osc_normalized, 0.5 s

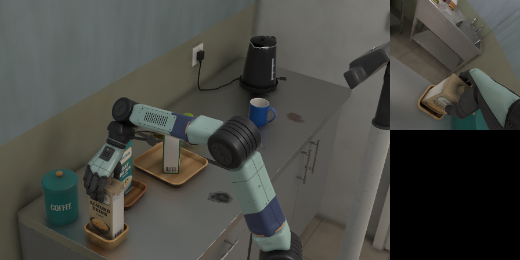R 488 -215 176, 4 -2 -100, 59 81 1, 52, tips 15 13 125, 21 80 126, 4 80 125, -12 79 122, -27 78 109. Camera 416 1130 1206, -11 -85 -52, -99 9 5

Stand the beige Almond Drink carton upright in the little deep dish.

[0.000, 0.000, 0.000, 0.000, 0.000, 0.000, -0.80, 0.007, -0.212, 0.007, -0.002, 0.175, -0.002, -0.001, 0.145, 0.006, -0.002, 0.124, 0.001, -0.004, 0.132, -0.019]
